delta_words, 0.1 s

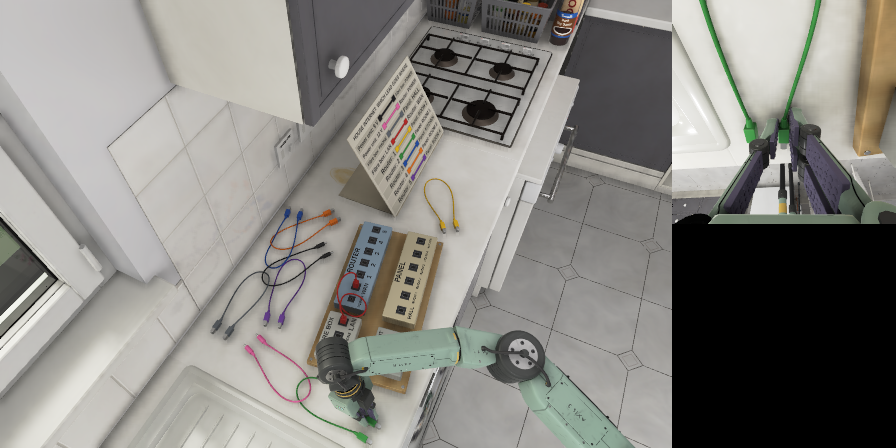R -2 1174 358, 23 96 -14, 55 -1 84, 12. Base. Camera 1197, -5 79 61, 100 6 0

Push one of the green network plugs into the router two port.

R left 9 up 26 away 4 tipaway 2 tipleft 5 close 12 B500500500
